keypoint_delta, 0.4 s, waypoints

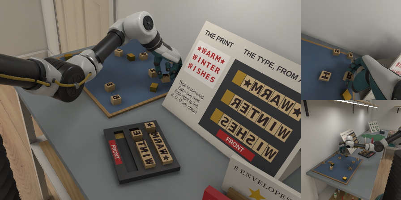R 90 582 921, 0 100 0, 98 0 22, 22, tips 15 28 124, 24 65 126, 6 66 125, -10 40 61, -21 40 55. Base. Camera 635, 4 60 80, 100 -6 0

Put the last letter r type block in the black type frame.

R477475491513499509486499490t502515496i499491497m500494497r500500497l500500498 B500500500
